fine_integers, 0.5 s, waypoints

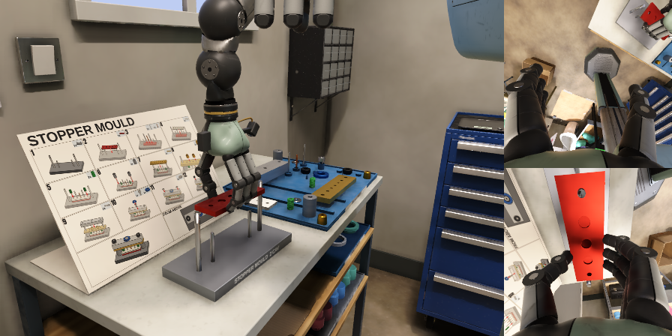R 505 -13 144, -4 2 -100, -89 46 4, 44, tips 0 -32 144, 23 30 147, 0 30 147, -23 30 146. L 373 243 446, 0 0 -100, 0 -100 0, 126, tips 0 76 145, 23 -74 147, 0 -74 147, -23 -74 147. Base. Camera 355 640 418, 15 -94 -31, -99 -15 1
50540,-1274,14365,16234,-26601,-584,4432,0,-3227,14447,2303,2977,14652,0,2976,14651,-2303,2975,14646,37296,24257,44552,31406,13,-31,12610,0,7574,14486,2303,-7404,14655,0,-7404,14655,-2303,-7404,14655,0,0,0

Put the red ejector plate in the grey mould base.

50596,-1228,11194,16309,-26567,-575,2974,0,-1022,13802,2303,1741,14359,0,1704,14363,-2303,1707,14362,37240,24142,44593,31421,12,-12,12610,0,7573,14486,2303,-7404,14655,0,-7404,14655,-2303,-7404,14655,10,16,5
